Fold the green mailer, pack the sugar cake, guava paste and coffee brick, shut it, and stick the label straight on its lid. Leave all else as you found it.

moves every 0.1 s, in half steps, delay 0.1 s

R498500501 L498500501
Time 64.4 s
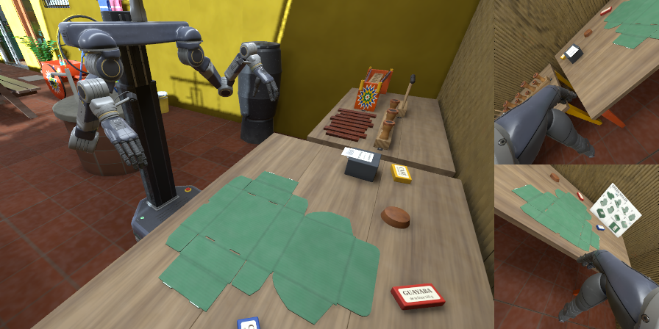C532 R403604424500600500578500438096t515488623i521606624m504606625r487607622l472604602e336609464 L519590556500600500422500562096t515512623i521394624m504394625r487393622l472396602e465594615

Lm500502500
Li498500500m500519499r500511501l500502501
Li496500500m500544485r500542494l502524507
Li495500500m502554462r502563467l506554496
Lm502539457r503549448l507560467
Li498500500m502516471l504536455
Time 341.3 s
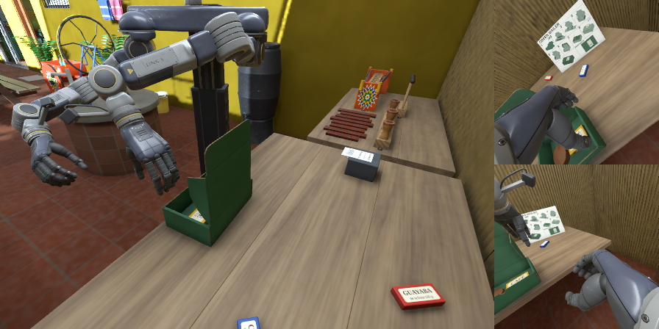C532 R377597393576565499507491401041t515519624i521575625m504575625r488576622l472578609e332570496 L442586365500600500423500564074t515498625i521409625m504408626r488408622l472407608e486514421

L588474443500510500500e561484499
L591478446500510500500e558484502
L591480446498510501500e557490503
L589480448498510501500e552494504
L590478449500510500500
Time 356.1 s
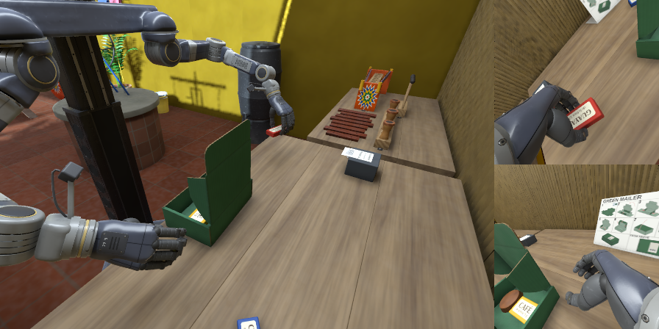C532 R460597338531565569594491466041t515519624i521575625m504575625r488576622l472578609e348570338 L529604487500600500436500577040t515483624i521428625m504428625r488429622l473416609e453536556

B498490522
B499493514
hold
hold
hold
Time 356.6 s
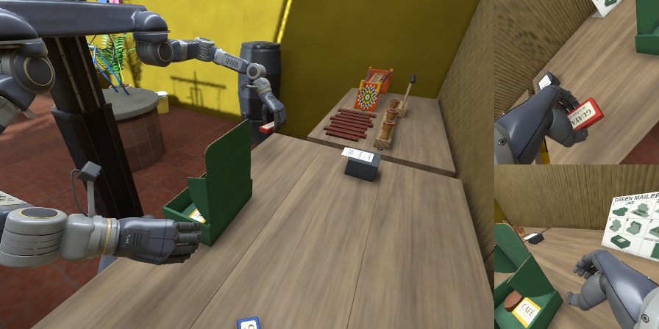C532 R464597340527565571596491472041t515519624i521575625m504575625r488576622l472578609e352570334 L524604493500600500432500573040t515483624i521428625m504428625r488429622l473416609e446536557

hold
hold
hold
L470498476
L441500453500498500500
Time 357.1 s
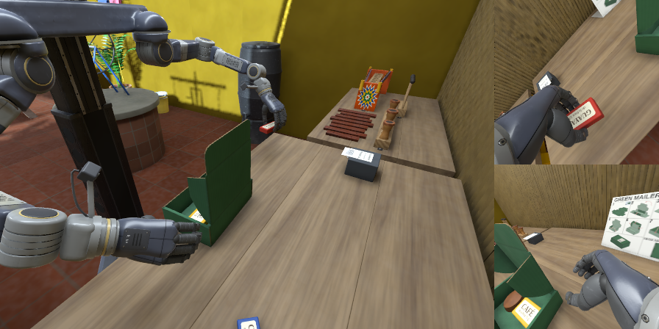C532 R464597340527565571596491472041t515519624i521575625m504575625r488576622l472578609e351570334 L522604491500600500432500573040t515483624i521428625m504428625r488428622l473416609e446536558

L426500441500496500500e497468503
L420498437500496500500e501466502
L416500432500496500500
L416502432
L417502433498498501500i499512497m501506498l500501500
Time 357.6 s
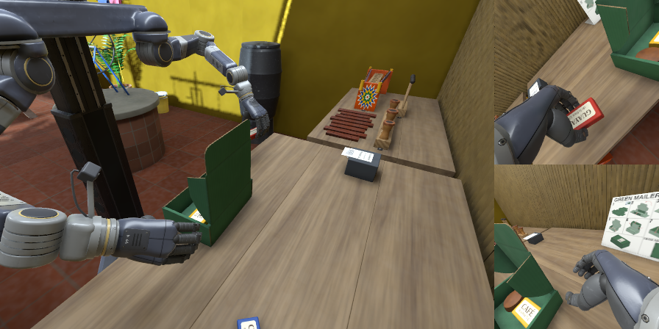C532 R464597340527565571596491472041t515519624i521575625m504575625r488576622l472578609e351570334 L500605473500600501429499571040t515483624i521428625m504428625r488429622l473416609e447531558

L419500432498496501500
L419500432500496500500
L419500432500496500500
L419500432500496500500
L420500434500496500500
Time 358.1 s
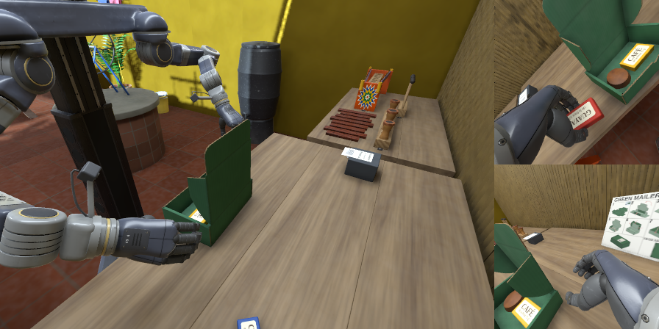C532 R464597340527565571596491472041t515519624i521575625m504575625r488576622l472578609e351570334 L480605456500600500427500569040t515483624i520428625m504428625r488429622l473417609e452545553

L423502428500496500500e562570418
L428502422500496500500e569572392
L440502414500496500500e564572370
L449502410500494500500e551566357
L455502405500494500500e536554352
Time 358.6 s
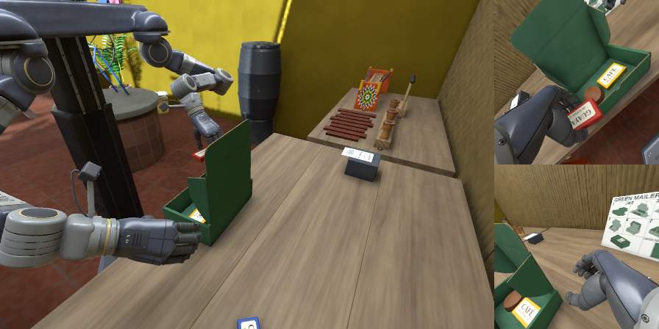C532 R464597340527565571596491472041t515519624i521575625m504575625r488576622l472578609e351570334 L461606433500600500424500565040t515483624i520428625m504428625r488429622l473417609e468566528

L459502402500494500500e520542354
L461502402500494500500e507528360
L467504403500496500500e498514375
L495506406e497500402
L526508412497498500500e501488432
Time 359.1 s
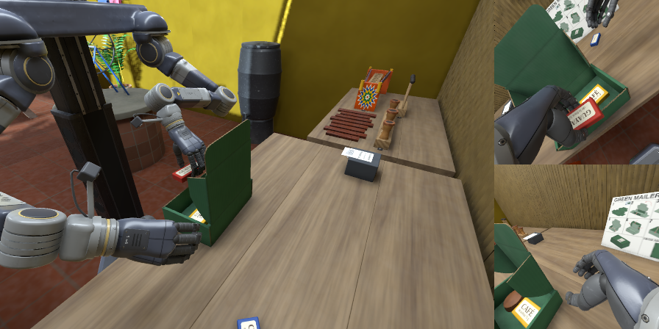C532 R464597340527565571596491472041t515519624i521575625m504575625r488576622l472578609e351570334 L452607406499600501421499561040t515483624i520428625m504428625r488429622l473417609e473576488

L553516426497500500500
L567528443
L549550468
L524568488e490516513
L507570499e489518514
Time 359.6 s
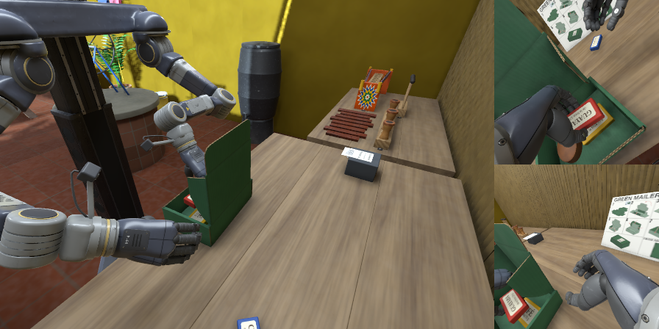C532 R464597340527565571595491472041t515519624i521575625m504575625r488576622l472578609e351570335 L465619390499600501420499560040t514483624i520428625m505428625r488429622l473417609e472576479

L503558503e489516512
L500538503
L500522503
L500510503
hold
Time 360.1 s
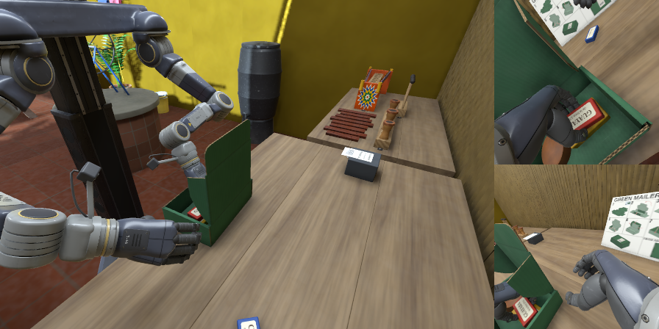C532 R464597340527565571595491472041t515519624i521575625m504575625r488576622l472578609e351570335 L465629390500600500420500561040t514483624i520428625m505428625r488429621l473417609e470579481

hold
L500502503t500485497i500508498m500504499r500502500l500501500
Lt500495500i500503500m500501500r500501500
Lt500501500i500499500m500499500r500499500l500499500
Lt500502500i500498500m500498500r500498500l500497500
Lt500503500i500497500m500497500r500496500
L498500501t500503500i500496500m500496500r500495500l500495500
Lt500505500i500492500m500491500r500490500l500494499
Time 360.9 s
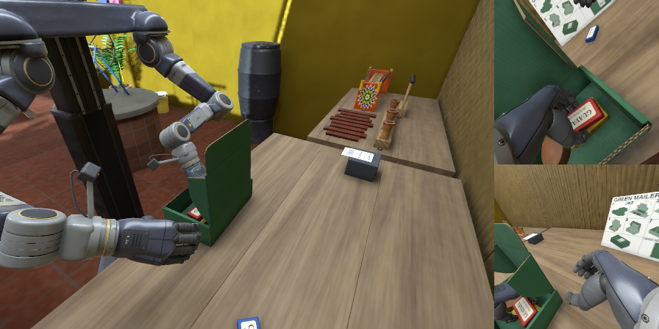C532 R464597340527565571596491472041t515519624i521575625m504575625r488576622l472578609e351570335 L465629390500600500420500561046t514487624i520425625m505426625r488426622l473414609e470579481

Lt500503500i500493500l500497500
Ll500502500
Li501498500r500498500l499502500
hold
Ll500502500
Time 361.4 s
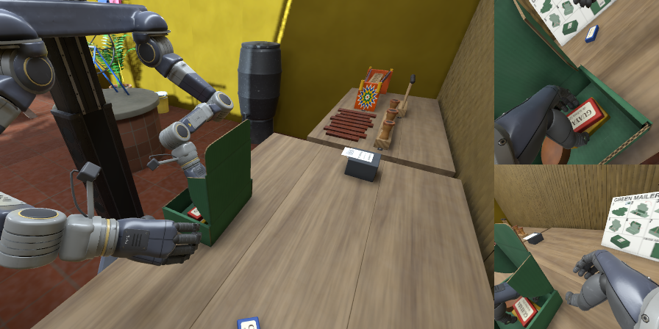C532 R464597340527565571596491472041t515519624i521575625m504575625r488576622l472578609e351570335 L465629390500600500420500561058t514490624i521417625m504417625r488417622l472412609e470579481

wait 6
L500500503
Lt501499500
hold
hold
R505470522490502498500t500495500i500504500m500505500r500505500l500505500 L498474501
R510440541481504492500 L497444503
R512424552474504490500l500503500e482454478 L494422505e520474489
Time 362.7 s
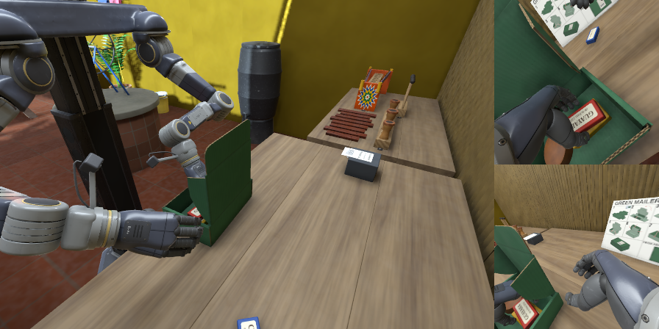C532 R466591344530569565595486471048t515515624i521578626m504579625r488580622l472582609e349567333 L465623390500600500420500561057t515490624i521417625m504417625r488416622l472414609e471577481

R513418557472504492500r500501500e489436470 L486414509e521470485
R514414558474506490500e499424467 L459432523e508484488
R515416560474506490500e510418468 L434458539500502500500e497502497
R515418565471504490500 L436478558497510497500e497510525
R515422568470504488500 L458488568492518494500e501510561
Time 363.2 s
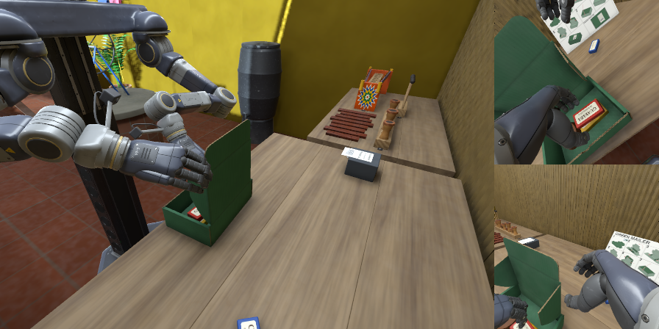C532 R470571357538580545592472472051t515514624i521579625m504580625r488580622l472582609e349550326 L455608396500600499422501562057t515490624i521417625m505417625r488416622l472414609e473574479

R519434570470506488500 L489492569488524492500e506500596
R519446570470506488500 L514496564487528490500e506482621
R520458569469506487500 L525498562487530490500e502466638
R519470567467508488500 L525496562487530490500e496450643
R517476569467508488500 L524496563487532490500
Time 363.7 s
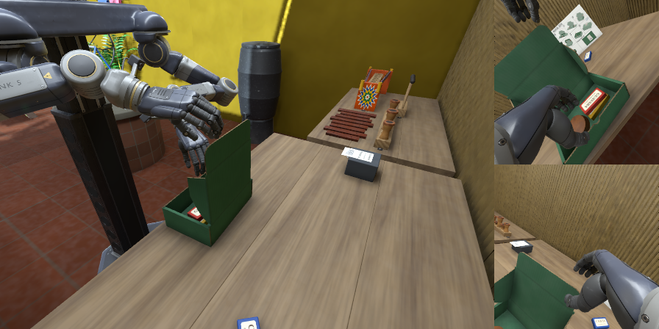C532 R476555377550585515586453480051t515514624i521579625m504580625r488580622l472582609e370538322 L457606415509598484443518580057t515490624i521417625m505417625r488416622l472414609e473568514

R516476567467506488500 L525496562485532491500
R515480563470506488500 L525498562485530491500
R512484552474504490500 L525498562484530490500
R507490531485502494500 L523496556485528491500
L518496547489522493500
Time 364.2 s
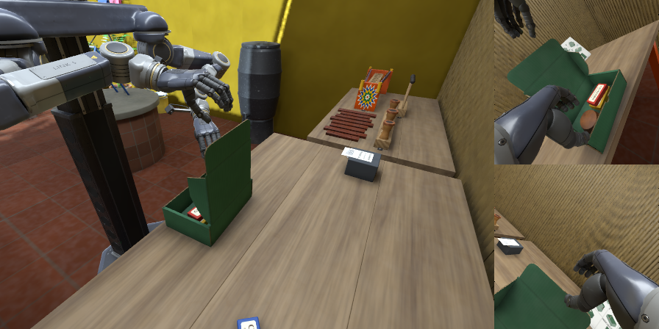C532 R480550391558581492580441489051t515514624i521579625m504580625r488580622l472582609e394535327 L464605431511594468470534589057t515490624i521417625m505417625r488416622l472414609e460546547

L509498526493514495500
R496500498 L502500509
hold
hold
hold
hold
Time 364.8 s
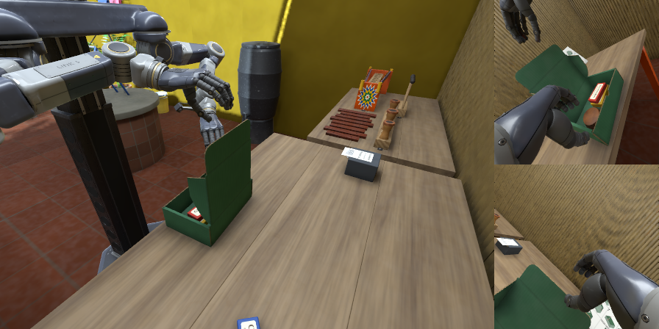C532 R480550391558581492580441489051t515514624i521579625m504580625r488580622l472582609e394535327 L465605435511593465477537590057t515490624i521417625m505417625r488416622l472414609e457542550

R496498501 L496498498
hold
R497498500
hold
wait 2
B499498499
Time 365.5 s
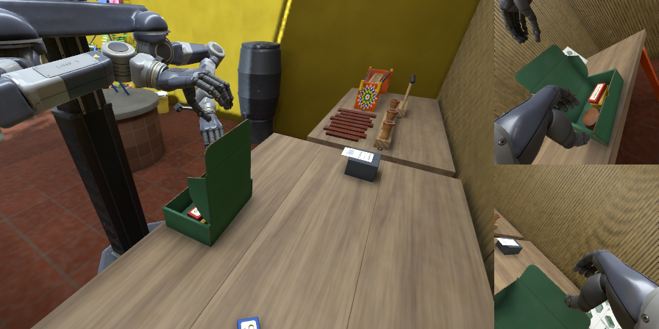C532 R480550391558581492580441489051t515514624i521579625m504580625r488580622l472582609e394534327 L465605435511593465476537590057t515490624i521417625m505417625r488416622l472414609e457542550

B499496497
hold
hold
hold
hold
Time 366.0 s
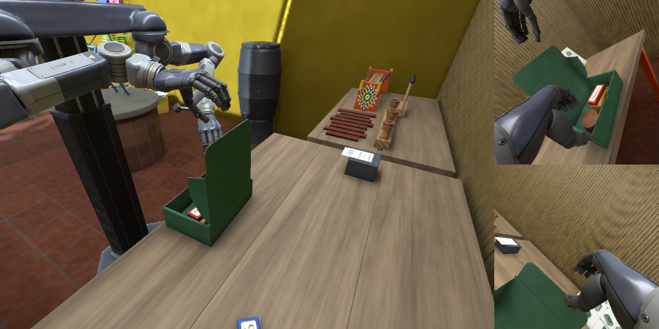C532 R479550389558581491580441489051t515514624i521579625m504580625r488580622l472582609e393534326 L464605433511593465477537590057t515490624i521417625m505417625r488416622l472414609e457542549

hold
hold
Lt506506500i500495500m499495500r500495500l501500501
Lt517517500i499497501m500481500r500485500l501490497
Lt516523498i500482498m500481500r499482498l499485494
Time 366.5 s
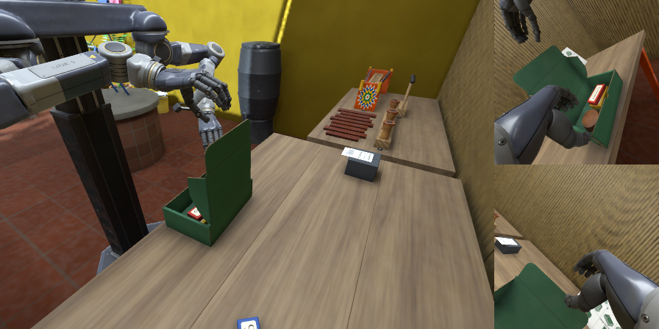C532 R479550389558581491580441489051t515514624i521579625m504580625r488580622l472582609e393534326 L464605433511593465477537590064t519493625i521414625m504414625r488413622l473413609e457542549

Lt516526492i502482497m500481498r498482497l497488495
Lt517526486i503482496m500481496r498482495l495489495
Lt516518487i503482494m500481495r498482494l495489494
Lt516510489i502483492m500482493r498483492
Lt518504490i501483492m500482492r498483491l498495496
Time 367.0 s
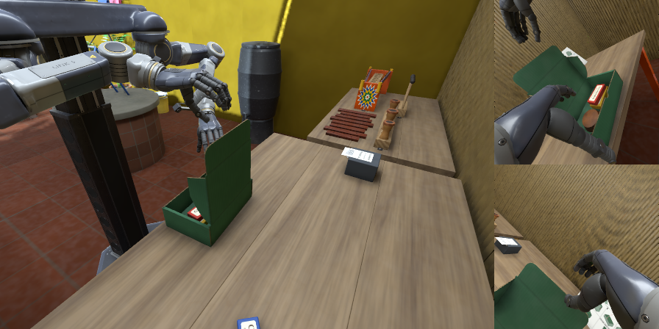C532 R479550389558581491580441489051t515514624i521579625m504580625r488580622l472582609e393534326 L464605433511593465477537590096t548530611i524386620m504380621r485382615l467392600e457542549

Lt517499492i501484490m500485492r498485490l498495496
Lt517498492i501487490m500489494r499488492l498495496
Lt515498492i501491492m500492495r499492494l498495496
Lt512498492i501490490m500494497r500494495l498495495
R503500497 L499498496t515498488i501491491m500495497r500494495l498495495
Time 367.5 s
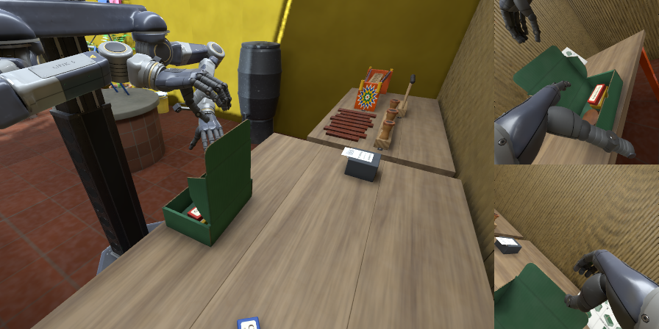C532 R479550389558581491580441489051t515514624i521579625m504580625r488580622l472582609e393534326 L464605433511593465477537590096t578527597i526363603m504358610r483360602l465385594e457542549

R531500487500504500500 L500496472496494498500t514497488m500495498l498495495
R563502476500510500500e530500512 L502496442492486496500t512496490m500495497r500497498l498496495
R582504471499512498500e538498518 L503494422490484498500t511496489m500495496l499496495
R585510472499510498500e539504520 L506492415489482496500t510496490m500494495l499496495e507610430
R556532480502508499500e524520514 L506494422491482495500t509496491r500500499e497608430
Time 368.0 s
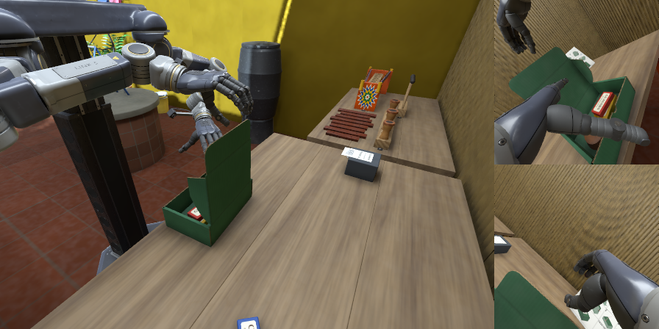C532 R494550384557581487579441484051t515514624i521579625m504580625r488580622l472582609e398534329 L466603419516591461469542585096t596523581i527356597m504350605r483355597l463380590e459557542

R522548489502504499500e508534506 L506496435489484496500t509495489l498496495e488592438
R505532496 L506496451489486496500t510495486r499498497l498496495
L506498464492488496500t509495485r499496495
L509498470492490496500t507496485
R497500503 L511500473492490496500t507496482
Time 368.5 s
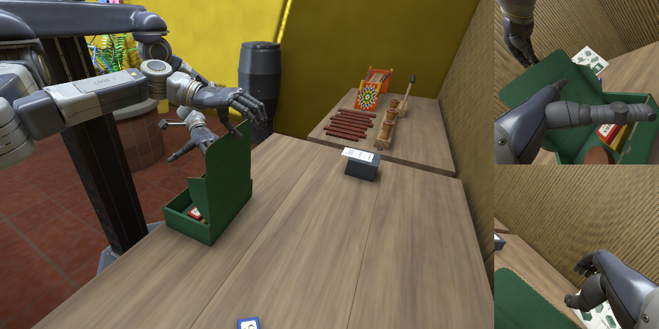C532 R500558382557581486579441481051t515514624i521579625m504580625r488580622l472582609e401539331 L468603404524586456459550576096t612511562i527356597m504346602r482355597l461375583e457579526

R488510507503500510500 L511500478493494501500t506494483r500499499
R477520513506500521500 L511500486494498502500t505494485r500499499l500501501
R476524515508500529500 L511500488494500505500t504494483r500496495
R477526513509500534500e510478502 L511502488494500505500r499495493l501501501
R482528512509500534500t501494500e512478505 L512508490497500505500t501499492r497495493l501501501
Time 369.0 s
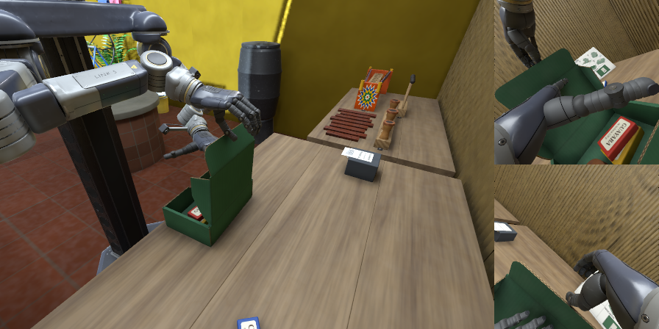C532 R495562384543590490587456478046t514519624i521579625m504580625r488580622l472582609e402537331 L471603399524584451455554571096t622498537i527356597m504346602r484353595l461376584e453585521

R485528510509500534500t502493500e515482509 L512510493497500505500r495496493e502502496
R489526509511498535500t501492500e518488509 L509514495497498505500m500500499r492496493e500510497
R495526507511498535500t501492500e521490514 L506516498497498505500m499499497r490497493
R498528504512500534500t501489501 L506518498m499499497r488498495
R498534501512500534500t501489501 L507520499501498504500m500500501r486501499
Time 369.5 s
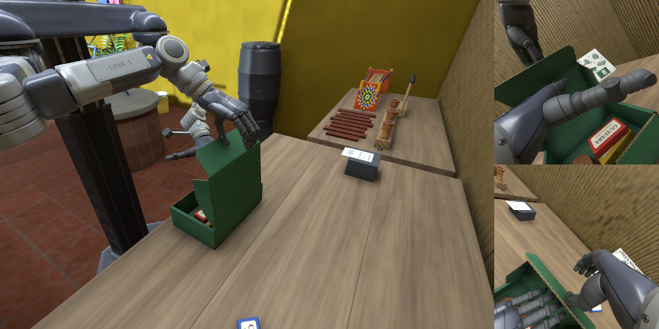C532 R492569386511599500597489476046t515519624i521579625m504580625r488580622l472582609e407532334 L473606397522582447454556569096t623496533i527356597m504346600r482347586l462377585e451587520

R501542502509498534500t501487501 L506520501499496506500r488504504
R503546500509498534500 L504520502r491510513
R503550500510498531500t499488500 L504522502501498507500r498512516
R504550499509500526500e521512519 L504520502r505512516
R503534497504500515500 L501514502r512513514
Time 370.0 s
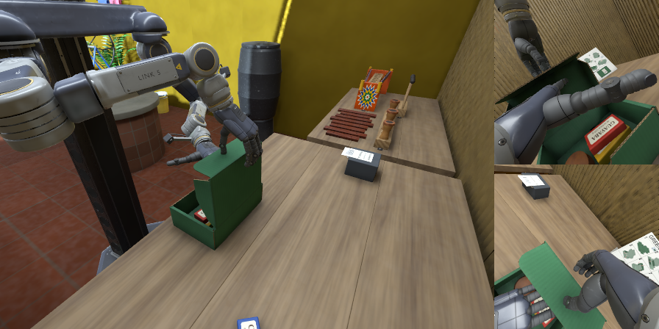C532 R492580387480598510595521478056t516508624i521579625m504580625r488580622l472582609e414535339 L473611396522581446453557567096t623496533i527356597m504346602r475354595l462377585e446590520

R499516498t499499500 Lm500501500r515513513
Rt499503500 Lm500501500r511504504
Rt499505500 L497500500m499501500r499494495
Rt498507500 Lm498502502r493490491
Rt498508501 Lr493493493
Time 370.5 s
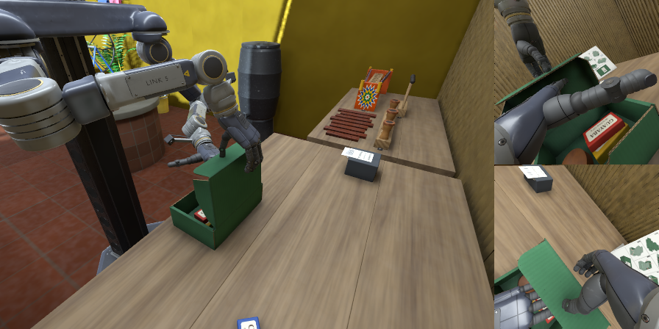C532 R492582387476596511594526478059t516505624i521579625m504580625r488580622l472582609e415535341 L473612396521582447452556567096t623497533i527356597m505347601r488360603l462377585e446590520

Rt498510501 Lm498502503r496497496
Rt498510500 L498500501m500499500
Rt499510500 Lm501499499
Rt499509499 L500500500m501499499
hold
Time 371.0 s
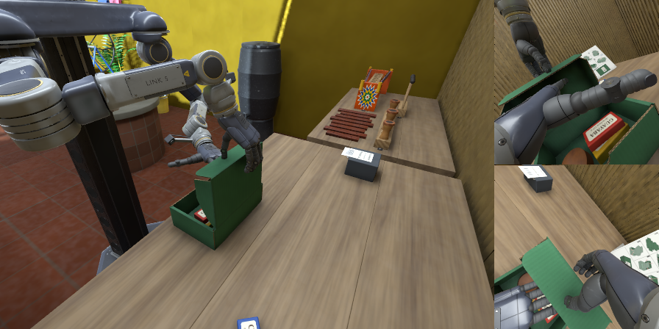C532 R492582386476596511594526478052t514512625i521579625m504580625r488580622l472582609e415535341 L474612397520582447451555568096t623497533i527356597m504347603r482355598l462377585e447590520

Rt500507499
hold
Rt501505500
Rt502504500
L497500503 B500501499
R498502501 L495500504500498500500 B501502497
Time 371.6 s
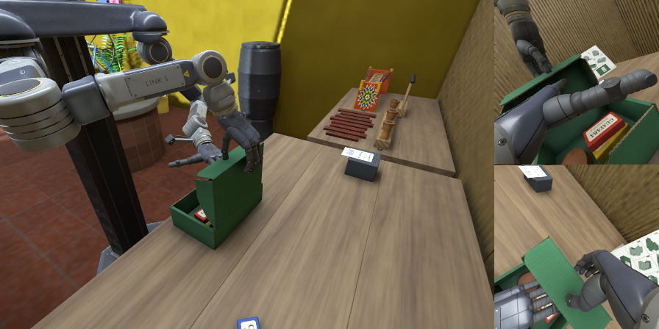C532 R492582386476596511594526478049t514515624i521579625m504580625r488580622l472582609e415535341 L474612396520582447452555568096t623497533i527356597m504347602r482355597l462377585e447590520

R497502505499498498500t502504500 L493498504500496500500 B503505494
R496504508499496498500t502503500 L494500505500496500500 B504508490
R495504509500494500500 L494502508500496500500 B505510487
R493504514500494500500 L491500508500494500500 B506511486
R492502512499494498500t502503500 L488498507500494500500 B507512485
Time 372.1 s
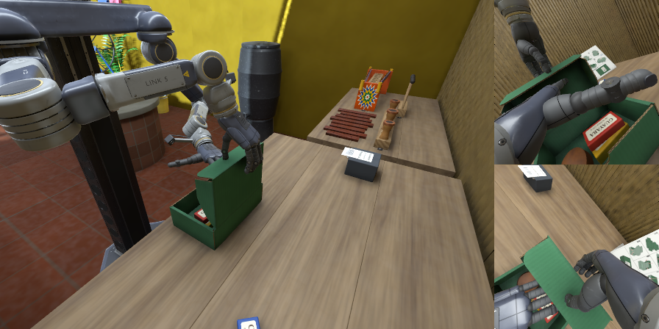C532 R492582386476596511594526478050t515515624i521579625m504580625r488580622l472582609e415536342 L474612397520582447451555568096t623497533i527356597m504347602r482355597l462377585e448591520

R492502512500494497500 L488500507500494500500 B507512484
R492504512502494499500 L488500507500494500500 B506512484
R492504512500494500500 L489500506500494500500 B506511485
R493502511499494498500 L491500508500494500500 B505510487
R495502509 L491500505500496500500 B504508489
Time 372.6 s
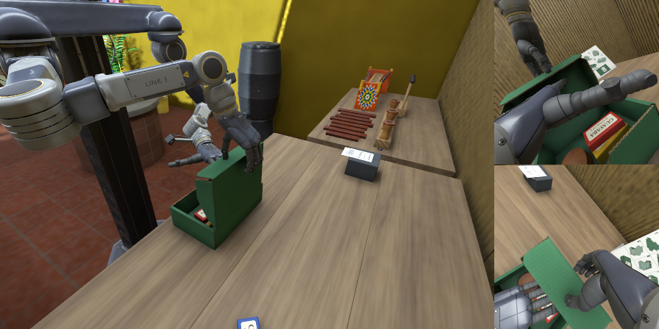C532 R492583386476596511594526478051t515514624i521579625m504580625r488580622l472582609e414536343 L474612397520582447451556567096t623497533i527356597m504347602r482355597l462377585e453594520

R495502507500498500500 L493500504 B503506492
R497502503500498500500t502504500 L497498503500498500500
hold
hold
R498502501 L497500500
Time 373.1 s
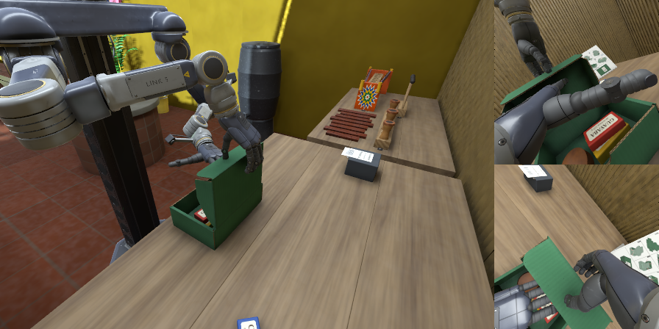C532 R492583386476596511594526478051t515514624i521579625m504580625r488580622l472582609e414536344 L474612397520582447451556567096t623497533i527356597m504347602r482355597l462377585e455595520

hold
hold
L498500501
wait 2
R498500501500500500500 L500498528506510498500
L501496558512522498500
L501494574514528499500
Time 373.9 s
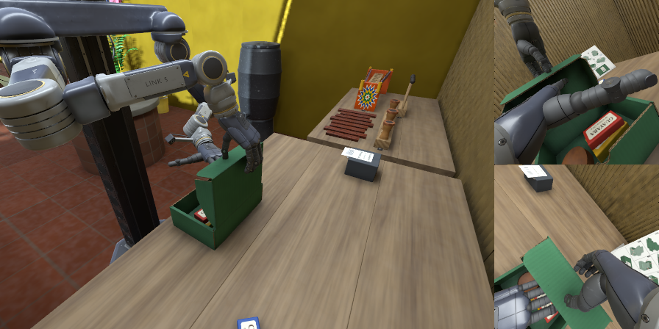C532 R492582386475596512594527479050t516514625i521579625m504580625r488580622l472582609e414536344 L473612401518584448456554572096t623497533i527356597m504347602r482355597l462377585e462588527

Rt500504500 L501494580517532496500
L502496581517532496500
L502496581517532496500
L507496582517532496500
L516500580516532497500
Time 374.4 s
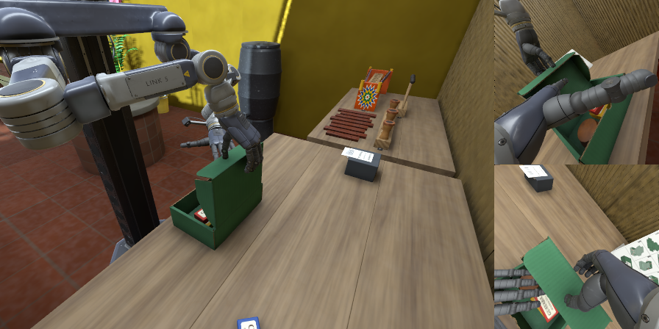C532 R492582386475596511594527479051t515514625i521579625m504580625r488580622l472582609e414536344 L474611421508590458479543588096t623497533i527356597m504347602r482355597l462377585e477560541

L538508575516530500500
Rt501503499 L560514573514528501500
L571516571513526500500
L574518569513526500500
L579522552510528500500e526464466
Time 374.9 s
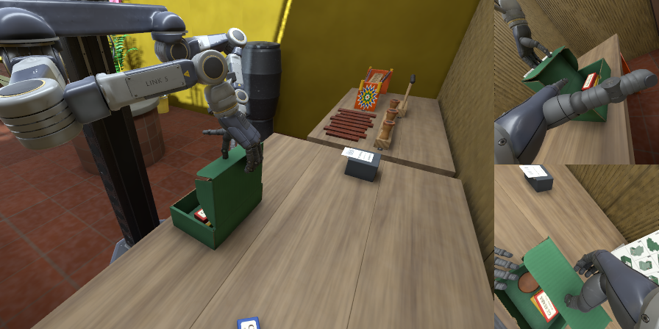C532 R492582386475596511594527479051t515514624i521579625m504580625r488580622l472582609e414536344 L486614443499595469505531595096t623497533i527356597m504347602r482355597l462377585e483526543

L585526531508528501500e536496455
Rt501503500 L587532502506524501500
L587534473503520500500e548542432
Re500500500 L585534459502518499500e542560432
Rt502504501 L584532454502518499500e534572428
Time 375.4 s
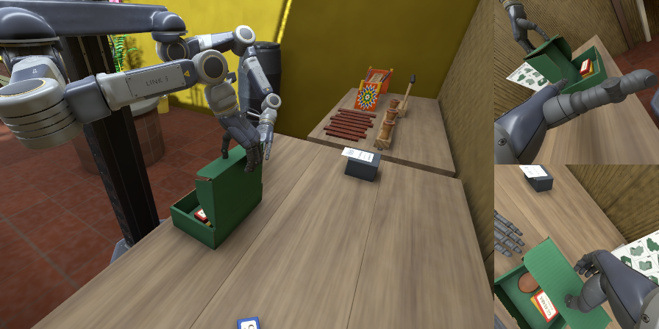C532 R492582386475596511594527479051t515514624i521579625m504580625r488580622l472582609e414536344 L510622448492597476528525593096t623497533i527356597m504347602r482355597l462377585e493526530

L581532454502516499500e530568416
L577534455502514499500e524564403
L558534447500516497500e516560394
L536532437500516497500
L503530425500514497500
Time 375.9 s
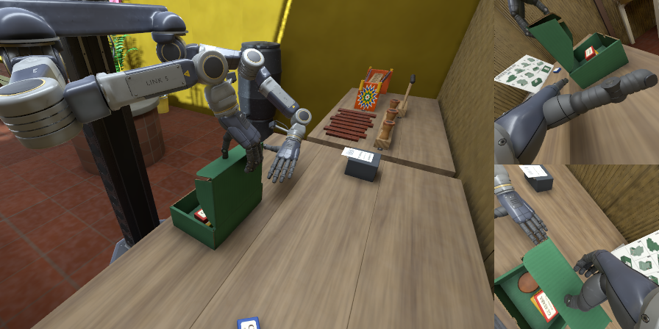C532 R492582386475596511594527479051t515513625i521579625m504580625r488580622l472582609e414536344 L531631435488597478543525587096t623497532i527356597m504347602r482355597l462377585e501545505

L470528419502512499500
L451524418500510497500
L447518417499510498500
Rt501504499 L448514421500508500500
L455508429500506500500
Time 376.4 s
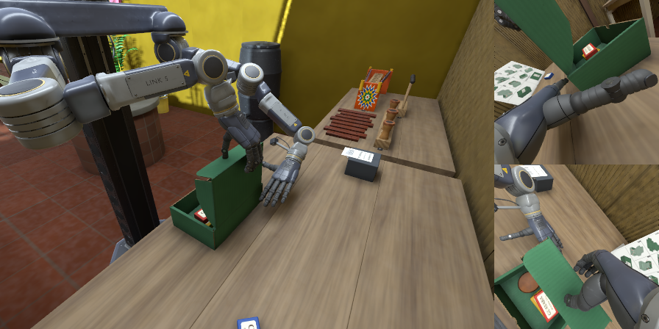C532 R492582386475596511594527479051t515514625i521579625m504580625r488580622l472582609e414536344 L523638412486597480554524580096t623497532i527356597m504347602r482355597l462377585e499554483

L469502453499504498500
L486500483
hold
Rt500503500
hold
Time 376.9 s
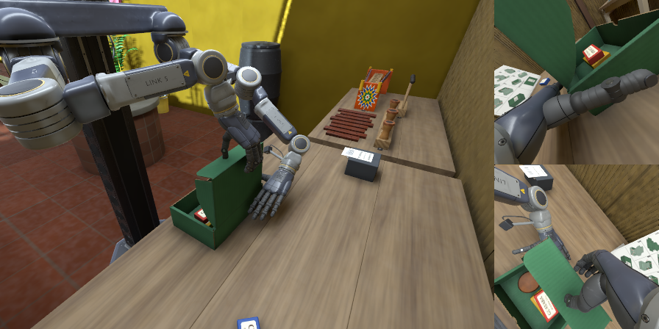C532 R492582386475596511594527479050t515514624i521579625m504580625r488580622l472582609e414536344 L516640402486597481557524579096t623497532i527356597m504347602r482355597l462377585e498555476

hold
L490498498501500502500
L482498494504502505500
L479500494504502505500
R496502501497500497500 L481500495504500505500
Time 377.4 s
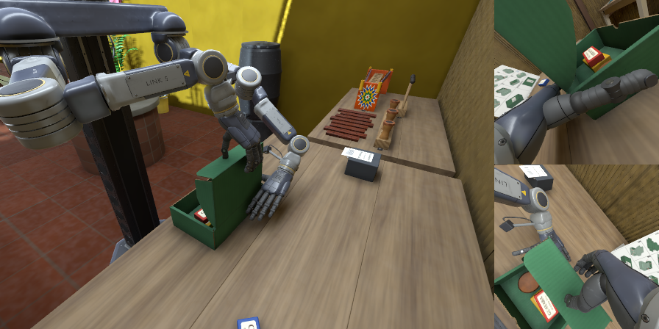C532 R492582386475596511594527479051t515514624i521579625m504580625r488580622l472582609e414536344 L514640401484597482557524579096t623497532i527356597m504347602r482355597l462377585e498555476

R485508507491504489500 L487498497
R471516516485508481500
R464520522481508474500
R458522524479508471500
R456524525479508471500
